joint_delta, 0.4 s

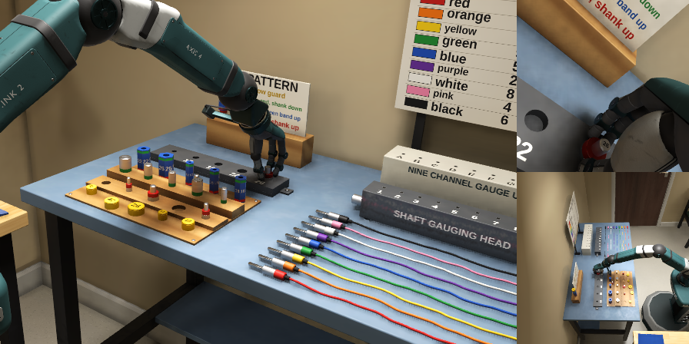R joints 8 47 76 18 -1, 767 -88 30, 3 -2 -100, 99 -13 3, 21, tips 15 29 124, 25 65 126, 7 66 126. Torso joints 568. Base. Camera -227 -685 505, 79 49 -38, 55 -84 5

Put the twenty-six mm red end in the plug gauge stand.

R500490500510500506t500497500i499502500m500502500 B500500500
